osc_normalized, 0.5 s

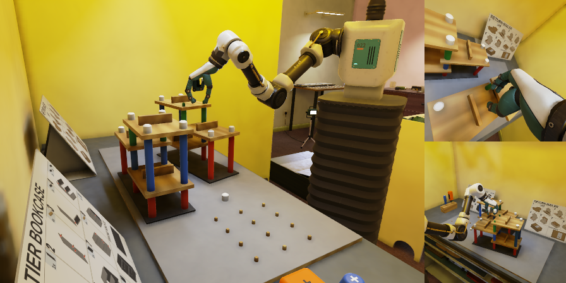R 526 -463 288, -2 0 -100, 42 -91 0, 30, tips 15 24 124, 24 69 125, 6 69 125, -10 40 66, -21 39 60. Base. Camera 1352 179 450, -78 -55 -30, -58 82 1

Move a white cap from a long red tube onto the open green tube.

[-0.171, 0.590, -0.303, -0.005, -0.022, 0.177, 0.37, 0.000, 0.000, 0.000, 0.000, 0.000, 0.000, 0.000, 0.000, 0.000, 0.000, 0.000, 0.000, 0.000, 0.000, 0.000, 0.000, 0.000, 0.000]
